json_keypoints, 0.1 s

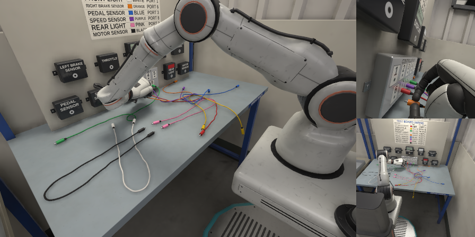R 813 -13 50, 48 -46 -75, 1 -85 53, 0, tips 24 52 155, 28 78 158, 9 64 89, -14 62 79, -31 60 72. Base. Camera 86 503 422, 57 -64 -52, -76 -65 -2
{"arm": {"points": [755.4, 42.3, 139.1, 812.7, -4.9, 44.3, 812.9, -21.8, 55.0], "thumb": [24.4, 52.0, 155.0], "index": [28.0, 77.9, 157.7], "middle": [9.5, 64.1, 88.5], "ring": [-14.1, 61.8, 79.1], "little": [-31.5, 59.6, 72.0]}, "base": [0.0, 0.0, 0.000]}

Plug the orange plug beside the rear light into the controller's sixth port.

{"arm": {"points": [755.4, 42.1, 138.9, 812.8, -4.9, 44.1, 812.9, -21.9, 54.7], "thumb": [26.4, 62.0, 150.0], "index": [28.2, 67.9, 151.7], "middle": [9.5, 64.1, 88.0], "ring": [-14.7, 61.9, 78.4], "little": [-31.4, 60.5, 71.0]}}
